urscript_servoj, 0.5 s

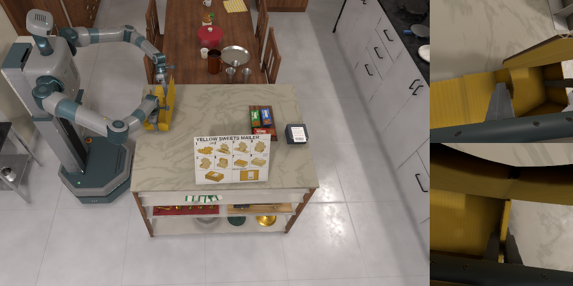R joints 84 31 -105 101 -99 74 -102, 586 -137 17, 0 0 -100, -11 -99 0, 9. L joints 61 42 -72 99 84 -57 46, 642 105 51, 16 -58 -80, -10 -82 57, 0. Torso joints 746. Base. Camera 859 -1394 1637, 5 57 -82, 100 -4 3
servoj([1.4732, 0.5446, -1.8251, 1.7679, -1.7225, 1.2854, -1.7765]) # right
rq_move(237) # right
servoj([1.0656, 0.7359, -1.2565, 1.7256, 1.4640, -0.9967, 0.8029]) # left
rq_move(255) # left
set_torso([0.746])
set_base([0.000, 0.000, 0.0000])

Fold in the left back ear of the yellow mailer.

servoj([1.4721, 0.5426, -1.8243, 1.7630, -1.7179, 1.2869, -1.7716]) # right
rq_move(247) # right
servoj([1.0707, 0.6391, -1.2836, 1.7627, 1.2070, -0.9580, 1.0255]) # left
set_base([0.000, 0.000, 0.0002])
